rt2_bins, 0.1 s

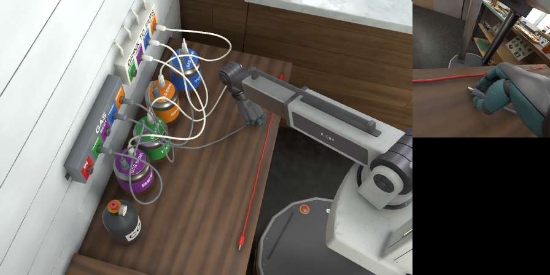R 516 -177 778, -7 -21 -98, -90 44 -3, 19, tips 15 30 122, 24 64 123, 7 65 123, -8 31 78, -19 32 70. Base. Camera 227 662 2155, 26 -42 -87, -85 -52 0

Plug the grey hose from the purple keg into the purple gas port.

0 128 128 128 128 128 128 254 128 129 128 128 127 128 128 128 128 128 128 128 128 128 128 128 128 128
